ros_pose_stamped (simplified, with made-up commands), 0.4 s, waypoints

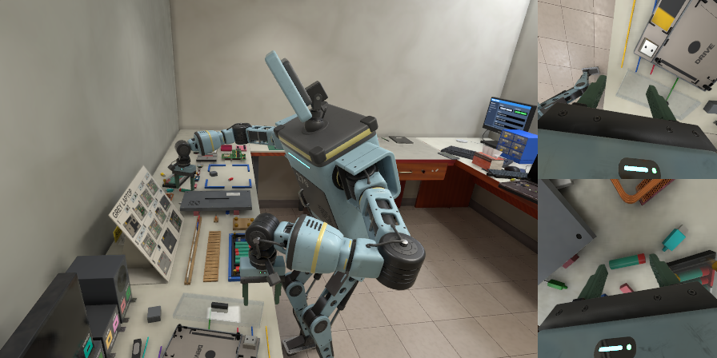R 509 -567 829, 1 1 -100, 79 -61 0, 74. L 443 379 906, -1 1 -100, 96 -28 -1, 70. Base. Camera 689 991 1530, -35 -85 -39, -93 37 4
right_pose: {position: {x: 0.5087, y: -0.5671, z: 0.8293}, orientation: {x: -0.897, y: -0.441, z: -0.006, w: 0.003}}
right_gripper: {position: 0.0736}
left_pose: {position: {x: 0.4431, y: 0.3788, z: 0.9064}, orientation: {x: -0.800, y: -0.600, z: 0.000, w: 0.004}}
left_gripper: {position: 0.0705}
base: {forward: 0.0000, left: 0.0000, turn_left: 0.000}

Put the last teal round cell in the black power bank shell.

right_pose: {position: {x: 0.5092, y: -0.5670, z: 0.8216}, orientation: {x: -0.894, y: -0.448, z: -0.005, w: 0.002}}
left_pose: {position: {x: 0.4429, y: 0.3788, z: 0.9064}, orientation: {x: -0.800, y: -0.601, z: 0.001, w: 0.002}}
